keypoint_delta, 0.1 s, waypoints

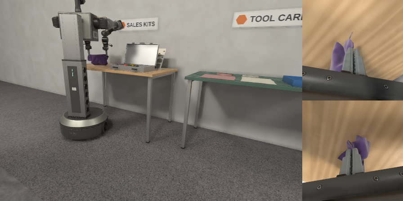R -630 58 2393, 2 99 16, 7 16 -98, 2. L -888 58 2417, 2 99 16, -8 -16 98, 2. Base. Camera 1007, 1 28 96, 100 -4 0

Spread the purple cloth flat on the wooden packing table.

R493546451499502486498499495 L493546450497502495498501486 B500500500
